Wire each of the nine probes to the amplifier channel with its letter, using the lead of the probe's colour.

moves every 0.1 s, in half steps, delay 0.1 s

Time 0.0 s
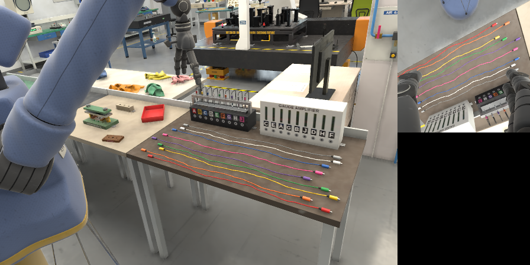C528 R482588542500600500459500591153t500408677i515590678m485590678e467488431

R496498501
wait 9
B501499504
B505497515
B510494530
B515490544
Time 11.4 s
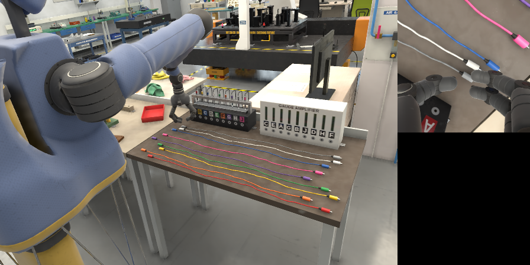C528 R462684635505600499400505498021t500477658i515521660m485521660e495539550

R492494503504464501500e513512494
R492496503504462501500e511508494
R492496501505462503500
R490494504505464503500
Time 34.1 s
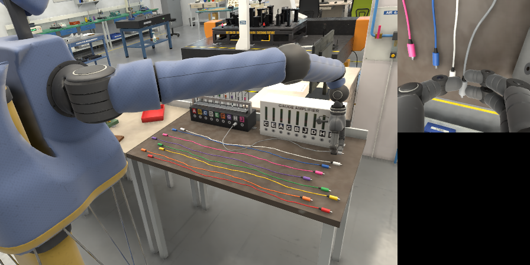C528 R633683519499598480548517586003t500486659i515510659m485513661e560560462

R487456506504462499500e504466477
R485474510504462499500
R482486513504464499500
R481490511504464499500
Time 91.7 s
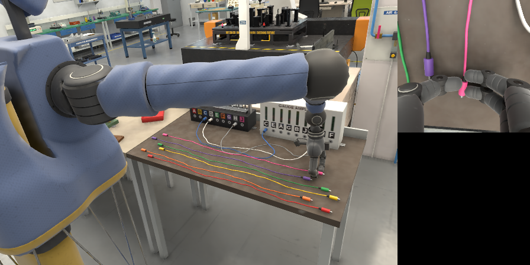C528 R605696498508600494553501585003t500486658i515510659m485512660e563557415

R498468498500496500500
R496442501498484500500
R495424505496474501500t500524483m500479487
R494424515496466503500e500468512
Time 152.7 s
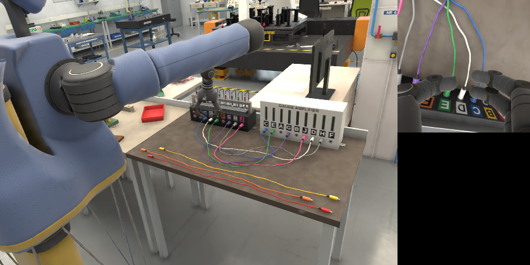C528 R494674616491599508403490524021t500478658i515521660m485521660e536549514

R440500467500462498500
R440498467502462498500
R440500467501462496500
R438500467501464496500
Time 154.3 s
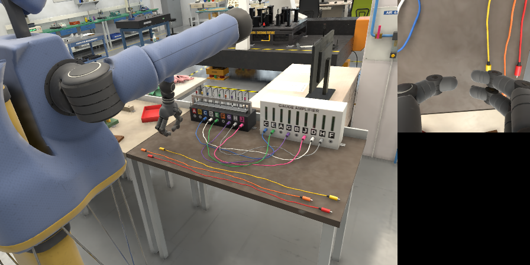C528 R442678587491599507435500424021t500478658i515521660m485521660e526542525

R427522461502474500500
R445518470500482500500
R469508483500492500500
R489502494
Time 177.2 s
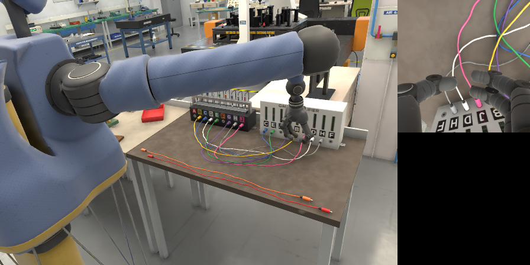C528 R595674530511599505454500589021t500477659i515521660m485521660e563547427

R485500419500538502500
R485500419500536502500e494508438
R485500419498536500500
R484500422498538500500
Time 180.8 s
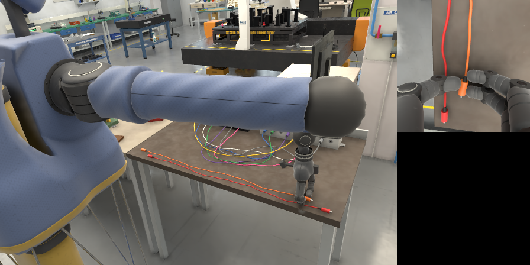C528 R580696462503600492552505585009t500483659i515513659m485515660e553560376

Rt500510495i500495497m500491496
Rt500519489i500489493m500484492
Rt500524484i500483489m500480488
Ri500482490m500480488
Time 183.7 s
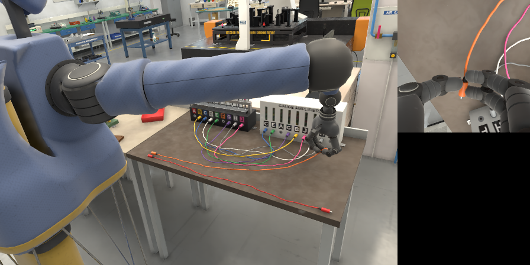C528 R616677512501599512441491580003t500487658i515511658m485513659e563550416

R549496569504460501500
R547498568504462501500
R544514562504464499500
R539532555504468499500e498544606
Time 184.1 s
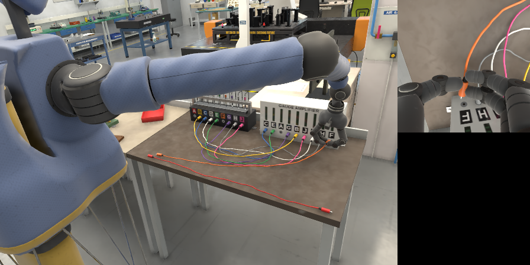C528 R627679527495599514421488560003t500487658i515511658m485513659e563551437

R529542542504474499500e496552590
R518542527502482500500e496548576
R508524513502490500500
hold
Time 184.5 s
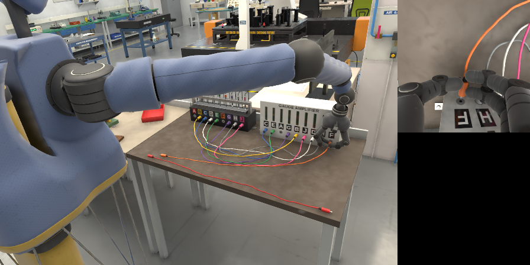C528 R632687534491599514413485548003t500487658i515511658m485513659e562559451

R497494496500500498500
hold
hold
R496498501
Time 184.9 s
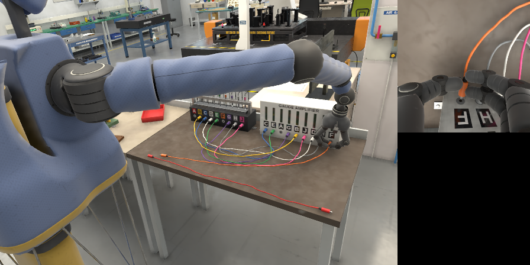C528 R632687534492599514413486548003t500487658i515511658m485513659e562559451

R496498501
R498500502496500501500
R501504506494498503500
R502504512494498503500
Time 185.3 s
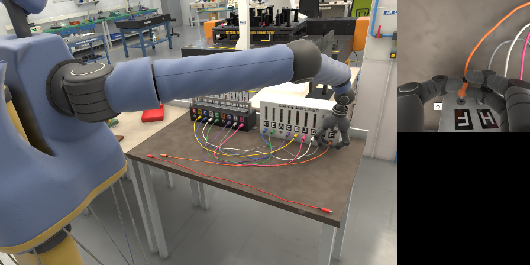C528 R632688535491599512413486548003t500487658i515511658m485513659e562560456

R504500512
R504498512498500500500
R504500510
R504500510
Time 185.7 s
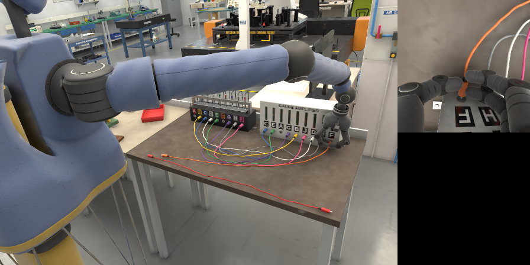C528 R634688537489599511413485547003t500487658i515511658m485513659e560561462

R506500513
R509500517
R509500519
R507500517
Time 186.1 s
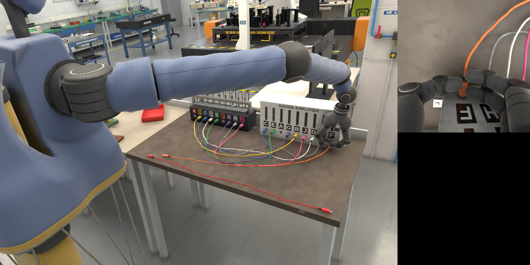C528 R635688538490599512413485547003t500487658i515511658m485514660e559563465

hold
hold
R499500504t500522484i500482490m500478488
R494500499
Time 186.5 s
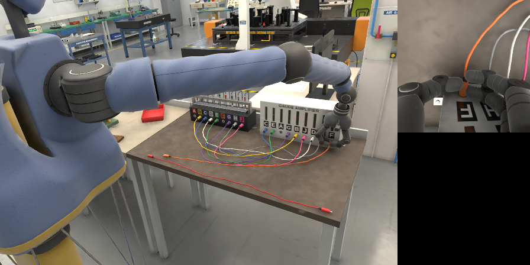C528 R635688538490599513413485547003t500487658i515511658m485514660e560562463

R494498499t500516488i500488493m500484491
Rt500504496i500498499m500495497
Rt500496500i500505501m500503500
Rt500494500i500506501m500504500
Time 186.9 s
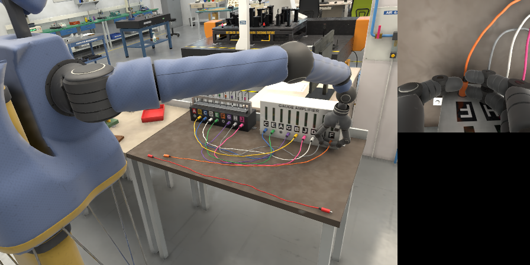C528 R635688538490599513413485547005t500486658i515512659m485514660e560562462

Ri500507502m500504500
Rt500496501i500504501
R494494499t500496500i500504500m500504500
R491474493494496501500t500496500i500503500
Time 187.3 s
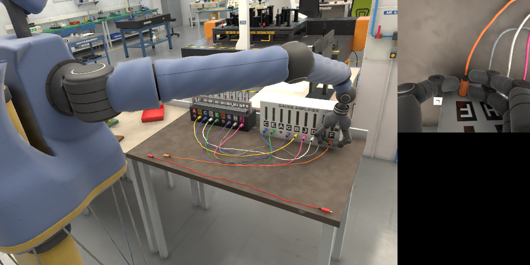C528 R635688538491599513413486548016t500480658i515518660m485518660e560561461

R484452488494492501500i500503500
R461432482496484499500
R432428480498476498500
R407446488498472498500
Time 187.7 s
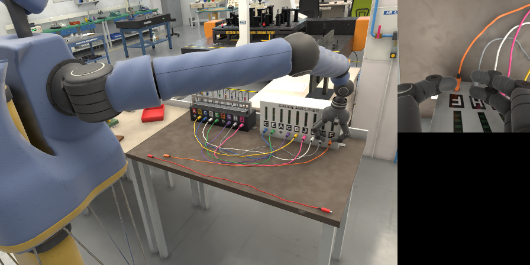C528 R628677536491599510408488538021t500477658i515521660m485521660e562551451

R389474503498470498500
R381492515498470498500
R385498516500472500500
R383500518500474500500
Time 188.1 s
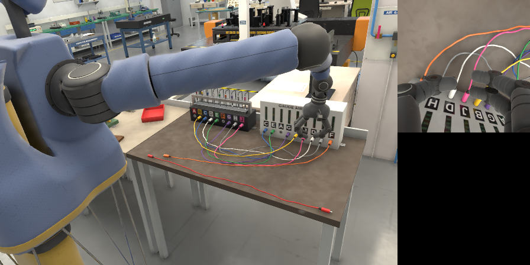C528 R604674537491599508402490518021t500477658i515521660m485521660e563546441

R383498516502474500500
R381496517502472500500e500498490
R381498515502472500500e500496498
R381498517502474500500e499496506
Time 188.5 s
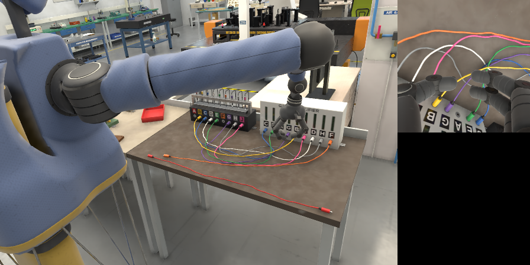C528 R580674541492599507400492498021t500477658i515521660m485521660e563545437

R381500519502474500500e500500510
R385498518502474500500e499500518
R383498518502472500500e499498520
R383498518502472500500e498498527
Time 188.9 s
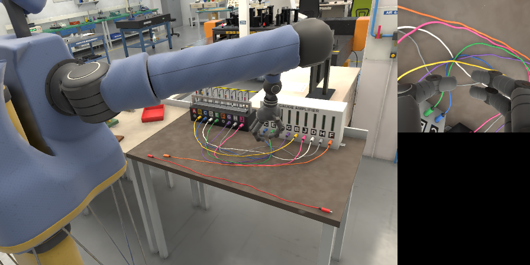C528 R556674544492599507402493479021t500477658i515521660m485521660e562543440

R383498518502474500500e498498529
R383498516502474500500
R383498516502474500500
R385498516502474500500
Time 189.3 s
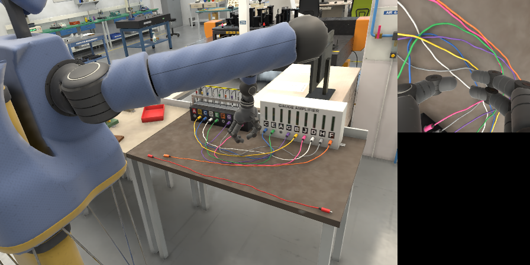C528 R532674548492599506408495460021t500477658i515521660m485521660e562543447

R383498518502472500500e494496552
R383500518502472502500e491496558
R381500519502474502500e488500565
R383498518502474500500
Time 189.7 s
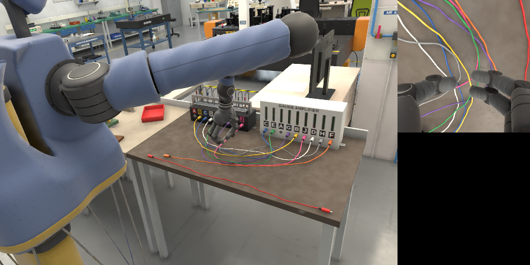C528 R507675551491599506418496443021t500477658i515521660m485521660e559541460

R383498518502474500500
R385500516502474500500
R383498518502472502500e478502576
R383498518502472502500e472500581
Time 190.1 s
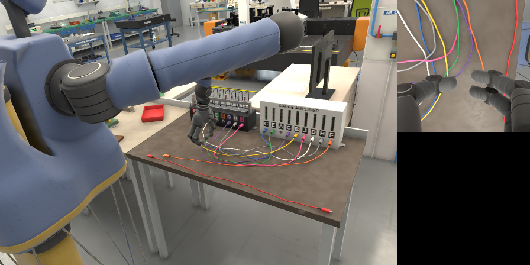C528 R483675555490599506431498428021t500477658i515521660m485521660e555542478

R383500518504474499500e467506586
R385504516504474499500e467512584
R385510516502472502500e461516587
R385516518502472502500e455522590
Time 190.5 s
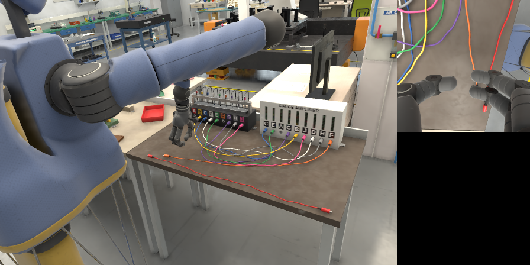C528 R459676559489599506447499415021t500477658i515521660m485521660e546543498

R389522515502472502500e453526586
R407522513502476502500e460528569
R433518509502482502500e471524547
R464508504502490502500
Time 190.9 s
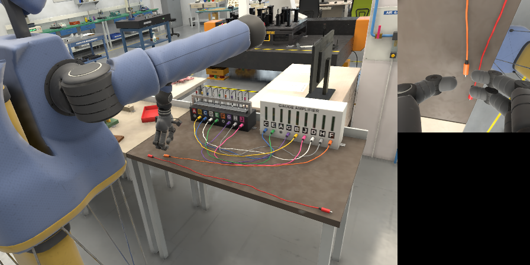C528 R440681562488599505462500407021t500477658i515521660m485521660e536547514

R486502500
R498498498
hold
R498500500t500501500
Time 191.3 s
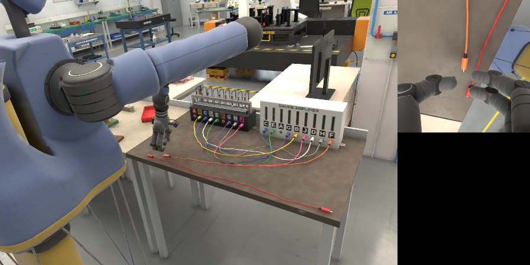C528 R438682562487599506464501407021t500477658i515521660m485521660e535548515

R506514497t500504499i500498499m500498499
R515532492t500502500i500498500m500498500
R522546486t500504499i500497499m500497499
R522554486t500506498i500495498m500495498
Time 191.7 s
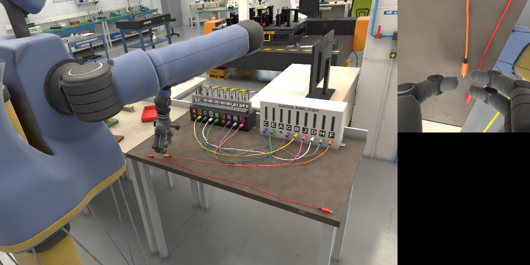C528 R441688560487599505464500407017t500480658i515519660m485519660e537553513

R513546492t500508496i500493497m500493497e513534490
R504532497t500498502i500501501m500501501e506524497
R496514501t500495503e500510500
R496502501t500493503
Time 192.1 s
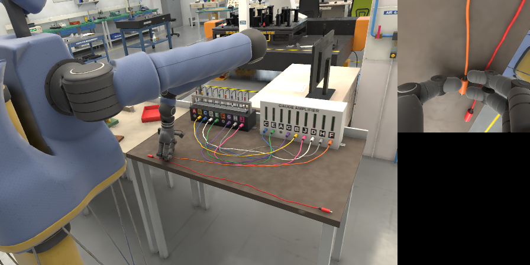C528 R443695559487599505464500407010t500484657i515516659m485516659e538558512

Rt500497501
Rt500505500i500496500m500496500
Rt500507500m500495500
Ri500495500
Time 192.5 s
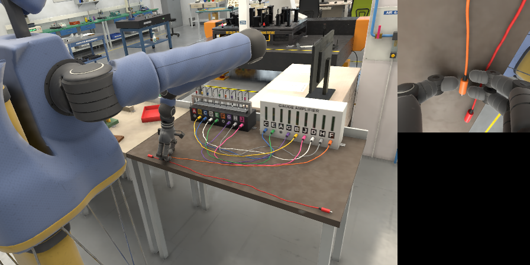C528 R443695559487599506464501407010t500483659i515516660m485516660e538558512

R498498500t500504500i500495500m500495500
Rt500498500i500495500m500499500
Rt500502498i500498499m500497499
Rt500503498i500498499
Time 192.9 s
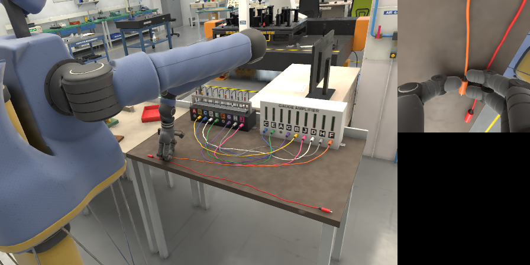C528 R443695559487599506464501407007t500484659i515512660m485514660e538558512

hold
Ri500498499m500497499
Rt500504498m500496498
Ri500497498
Rt500505497m500495498
hold
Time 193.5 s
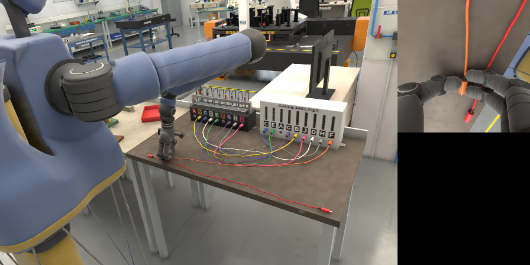C528 R443695559487599506464501407006t500485659i515512660m485513660e538558512

hold
R498500498t500506497i500496498m500494497
hold
Rt500507496i500495498
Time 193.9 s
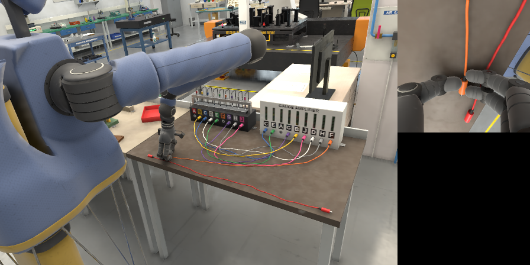C528 R443696559487599506464501407005t500485658i515512659m485513660e538558512

hold
Rt500508495i500495497m500493496
R496492501
R496480501500502500500
R498460500500510500500t500510495i500494497m500491496
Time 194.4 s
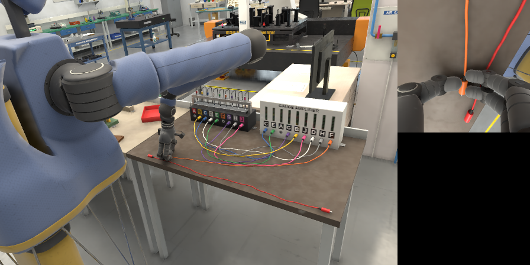C528 R443695559487599506464501407005t500485658i515512659m485513660e538557512

R500438500500520498500
R505428503500530498500
R516432512500536498500t500511493i500492496m500490494e509452480
R530450524498536498500
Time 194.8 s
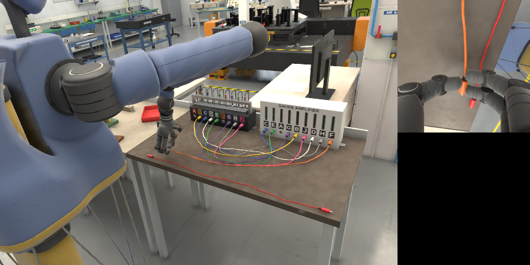C528 R445682560489599508448501414004t500486659i515511659m485514661e540548509

R544470536498538498500t500512492i500492496m500488494
R553484542498538498500
R558492548500538498500e513496480
R560496549500538498500t500514491i500491495m500487493e510498484
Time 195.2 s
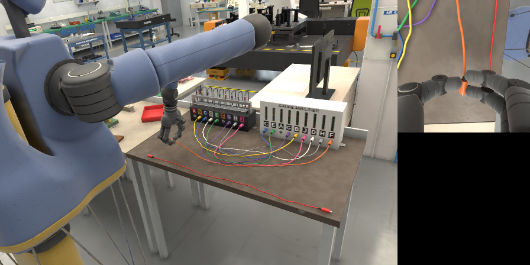C528 R455677568492599509427501432004t500486659i515511659m485514661e542545505

R560498547500538498500e506502489
R560496547500538498500e505504491
R560496549500540498500t500515491i500489495m500486493e507506491
R560496549498540498500e505510495
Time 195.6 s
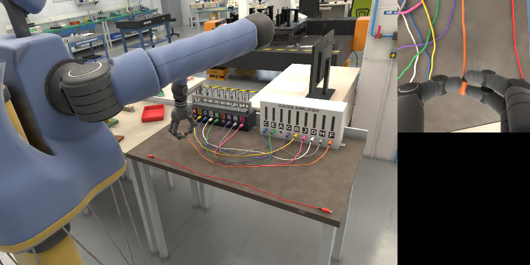C528 R468677578496599510411501455004t500486659i515511659m485514661e543545503

R560496547498538498500t500516490i500489494m500485492e504506497
R560496549500538498500e498504502
R558496550500538498500t500517488i500488493m500484491
R559496552500538498500
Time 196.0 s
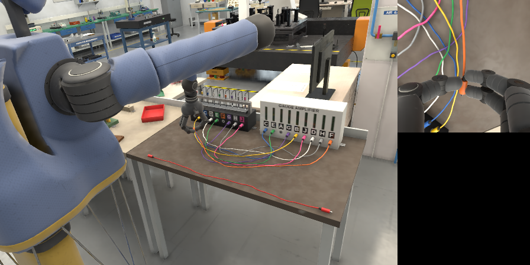C528 R480677587498600510402500479004t500486659i515511660m485514661e543546504

R561494551500538498500
R560496547500538498500t500519487i500487492m500483490
R560496549500538498500e492508515
R560498549500538500500e489510520
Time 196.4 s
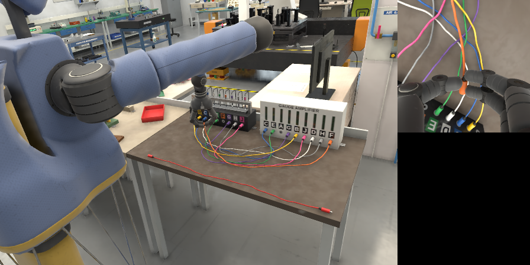C528 R495676600502600508401501511004t500486659i515511660m485514661e541548506

R558498550500538500500t500520486i500485491m500482489e487514522
R554510548500536498500e484522527
R548524549500534498500
R535538541500530500500t500521485i500484491m500481489
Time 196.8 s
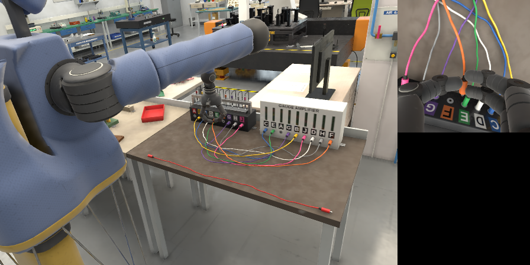C528 R508678610504600507407501537004t500486659i515511660m485514661e538552512

R523542533500522500500
R513532520500514498500t500522484i500484490m500480488
R501514508
R498498502502502498500t500523483i500483489m500479487
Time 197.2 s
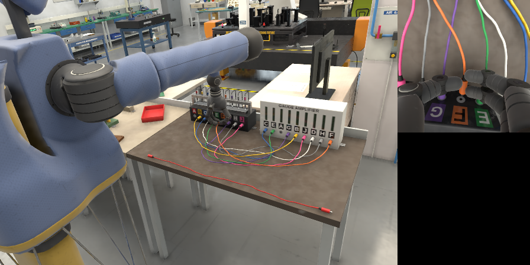C528 R513686617504600505414501550004t500486659i515510660m485514661e535558516

hold
R498496498
hold
R498500500t500524482i500481489m500478487
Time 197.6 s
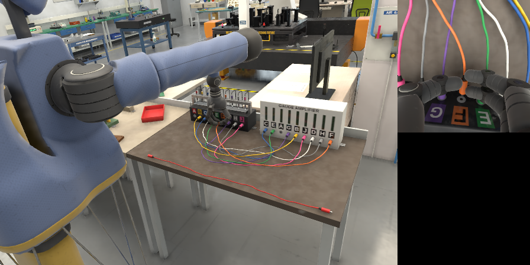C528 R513686616505600505414501551004t500486659i515510660m485514661e535558516

R499502506502502502500
R502504510502506502500t500525481i500481488m500477486
R506502511
R506502511502502500500
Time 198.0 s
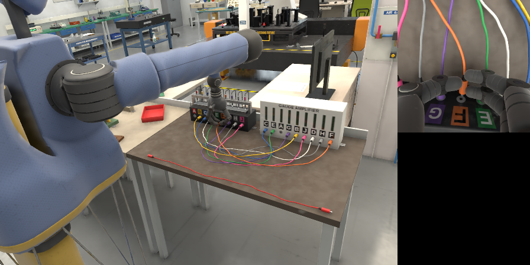C528 R513687618504600506415500553003t500486660i515510660m485513661e535559516

R505502509
R505502507
R505504509502500498500
R508504515504500497500
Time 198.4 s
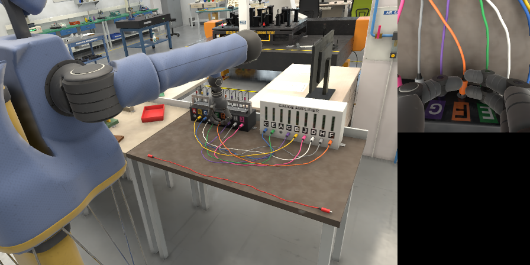C528 R515687620504600507415500553003t500486660i515510660m485513661e535559517

R513504518
R514504522
hold
R506504513t500526480i500480487m500476485
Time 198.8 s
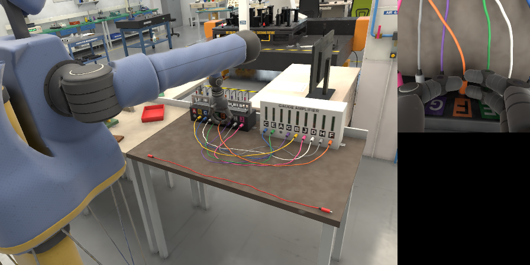C528 R516687621505600508415500553003t500486660i515510660m485513662e534560517

hold
hold
R501504506
R498504498e504498497
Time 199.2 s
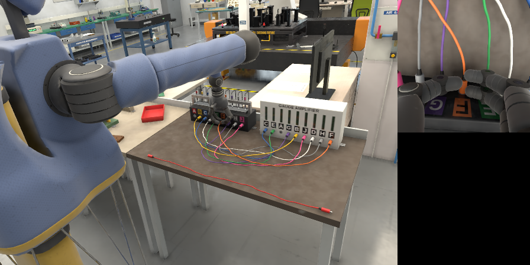C528 R516687621505600508415500553003t500486660i515510660m485513662e534560518

R496504499t500520486i500486491m500482489
R496502499t500506494i500498497m500494495
Rt500497498i500506499m500503498
Rt500495499i500507500m500504498
